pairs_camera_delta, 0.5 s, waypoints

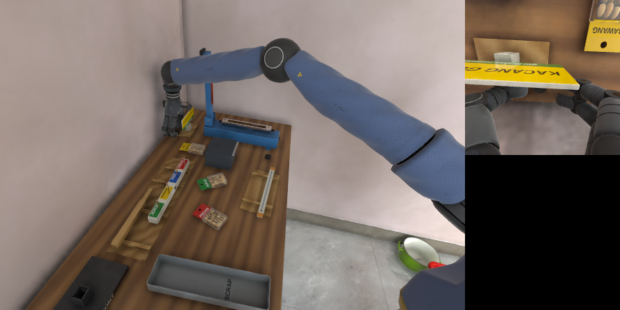R -274 -115 1172, -9 77 63, -22 60 -77, 46, tips 0 -35 159, 15 33 160, -15 33 160. Base. Camera 679, 7 -78 -62

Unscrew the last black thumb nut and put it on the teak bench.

position x=-1 y=+15 z=+12 rotation rx=+0.0 ry=-0.1 rz=+0.1 thumb thumb_x=+0 thumb_y=+0 thumb_z=+0 index index_x=+0 index_y=+0 index_z=+0 middle middle_x=+0 middle_y=+1 middle_z=+0 | base forward=+0 left=+0 turn_left=+0.0
